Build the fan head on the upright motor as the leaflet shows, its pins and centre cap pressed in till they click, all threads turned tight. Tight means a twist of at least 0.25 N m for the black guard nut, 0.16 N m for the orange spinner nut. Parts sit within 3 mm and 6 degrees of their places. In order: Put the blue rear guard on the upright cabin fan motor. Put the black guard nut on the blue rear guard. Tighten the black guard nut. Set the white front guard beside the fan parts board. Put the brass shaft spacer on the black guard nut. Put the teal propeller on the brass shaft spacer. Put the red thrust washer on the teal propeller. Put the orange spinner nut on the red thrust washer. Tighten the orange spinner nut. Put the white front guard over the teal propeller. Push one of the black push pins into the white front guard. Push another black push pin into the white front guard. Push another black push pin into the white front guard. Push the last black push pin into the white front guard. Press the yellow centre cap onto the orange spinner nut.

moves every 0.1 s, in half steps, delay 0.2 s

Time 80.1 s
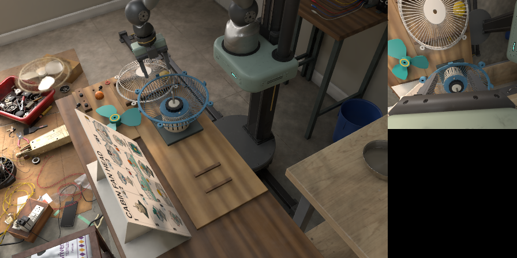C549 R456696491518598495590486540073e506590543

R466528566471452471500
R466526566467454473500
R466528566464456474500
R467526564463458476500
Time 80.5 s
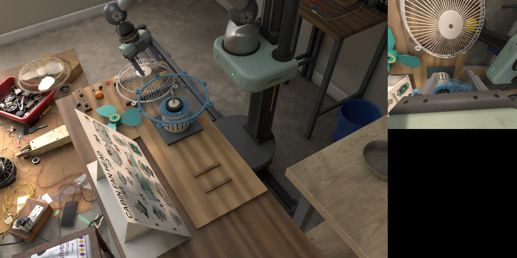C549 R448702505542590488565479573073e488598550

R467526560464462478500
R475528546472472484500
R484530531481484489500
R493528514492492494500
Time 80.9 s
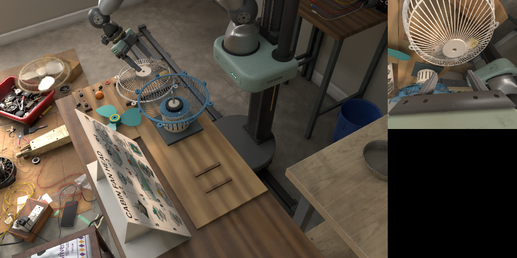C549 R441707519563576482536493593073e472611560

R498524506497496498500
R500514500
hold
hold
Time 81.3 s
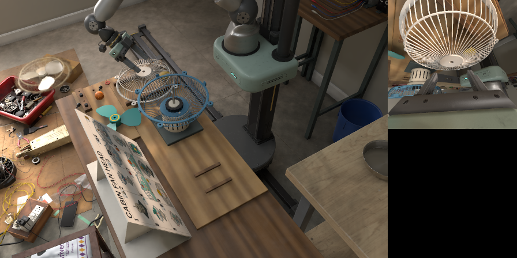C549 R439714523568570480527500596073e465618563

hold
hold
R501510498
R503522499502500501500
R502524501e491512506
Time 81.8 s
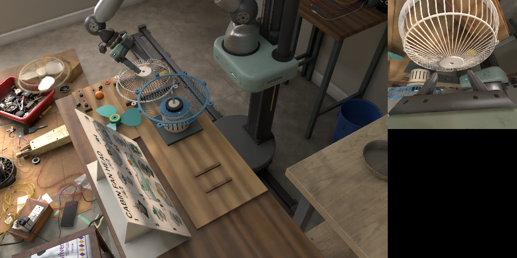C549 R439714523568571480528500596073e465619563

R500518500
R500514500
R501512498
R500508500
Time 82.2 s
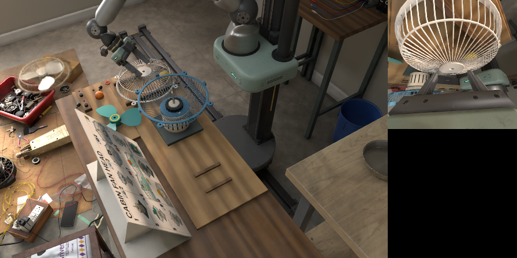C549 R439719523568571481528500596073e463621564

hold
hold
R500500500500500500460
R500500500500500500460
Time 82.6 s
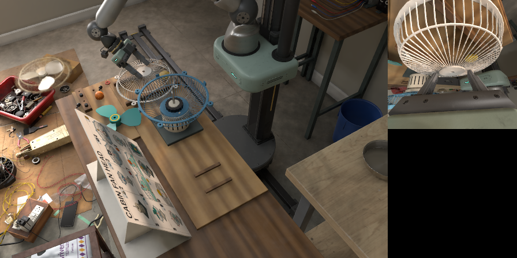C549 R439720523568571481527500596073e463621563

R500502500500500500460
R500502500500500500490
R500502500500500500490
R500500500500500500490
R500498500
R500494500
R500488500
